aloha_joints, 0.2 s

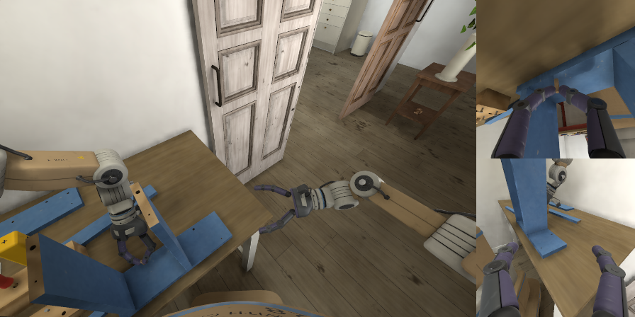R joints 35 31 -50 66 -58 34 99, 371 -82 131, 0 97 -24, 100 0 0, 124, tips 0 -71 146, 0 70 147. L joints 77 30 -120 81 -66 21 -125, 258 280 46, -49 -9 -87, 11 -99 4, 3, tips 0 13 145, 0 -7 146. Torso joints 603. Base. Camera 95 -3 671, 66 -2 -75, -4 -100 0
[1.350, 0.522, -2.102, 1.406, -1.153, 0.361, -2.175, 0.03, 0.000, 0.013, 0.145, 0.000, -0.007, 0.146, 0.603, 0.545, -0.875, 1.145, -1.013, 0.601, 1.723, 0.98, 0.000, -0.071, 0.146, 0.000, 0.070, 0.147, 0.603, 0.000, 0.000, 0.000]

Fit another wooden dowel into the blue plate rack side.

[1.365, 0.534, -2.095, 1.432, -1.163, 0.358, -2.163, 0.06, 0.000, 0.016, 0.145, 0.000, -0.010, 0.147, 0.603, 0.546, -0.875, 1.146, -1.013, 0.600, 1.723, 0.98, 0.000, -0.071, 0.146, 0.000, 0.070, 0.147, 0.603, 0.000, 0.000, -0.001]
